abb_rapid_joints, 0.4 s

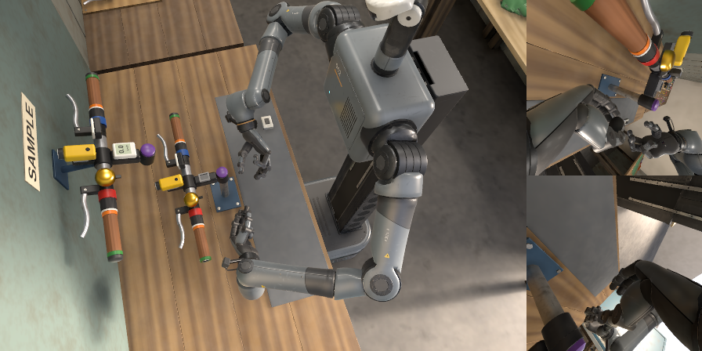R joints 16 53 -46 132 83 -50 -145, 391 18 1034, 50 79 -36, -83 32 -45, 41, tips 17 18 123, 26 76 125, 6 76 125, -13 40 66. L joints 16 57 -34 92 130 -71 53, 439 150 1019, -44 -88 20, -36 38 85, 26, tips 17 -25 123, 25 -68 125, 6 -67 124, -14 -42 57. Torso joints 818. Base. Camera 521 539 2210, -13 -39 -91, -97 25 3
T_ROB_R: MoveAbsJ [15.8,53.5,-45.8,132.2,83.5,-50.4,-144.7], vmax, fine, tool0;
T_ROB_R: g_MoveTo 40.8;
T_ROB_R: Set_thumb [16.8,18.4,123.4];
T_ROB_R: Set_index [26.2,75.7,124.7];
T_ROB_R: Set_middle [5.6,75.8,124.6];
T_ROB_R: Set_ring [-13.1,40.0,66.5];
T_ROB_L: MoveAbsJ [16.4,57.3,-33.7,91.7,130.2,-71.2,52.8], vmax, fine, tool0;
T_ROB_L: g_MoveTo 25.9;
T_ROB_L: Set_thumb [17.1,-24.9,123.3];
T_ROB_L: Set_index [25.4,-67.6,124.9];
T_ROB_L: Set_middle [5.6,-67.0,124.2];
T_ROB_L: Set_ring [-13.5,-42.3,56.6];
Set_torso [818.4];
Set_base [0.0,0.0,0.0];

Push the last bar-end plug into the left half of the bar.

T_ROB_R: MoveAbsJ [9.4,57.6,-45.0,132.6,77.3,-48.1,-124.8], vmax, fine, tool0;
T_ROB_R: g_MoveTo 66.1;
T_ROB_R: Set_thumb [16.8,5.5,123.4];
T_ROB_R: Set_index [27.2,87.9,124.7];
T_ROB_R: Set_middle [5.6,88.0,124.6];
T_ROB_R: Set_ring [-13.1,40.0,66.6];
T_ROB_L: MoveAbsJ [21.1,60.3,-33.4,79.1,129.5,-75.7,54.4], vmax, fine, tool0;
T_ROB_L: g_MoveTo 11.0;
T_ROB_L: Set_thumb [18.0,-35.4,121.2];
T_ROB_L: Set_index [24.5,-62.7,123.2];
T_ROB_L: Set_middle [5.6,-61.8,122.6];
T_ROB_L: Set_ring [-13.3,-42.0,56.7];
Set_torso [819.7];
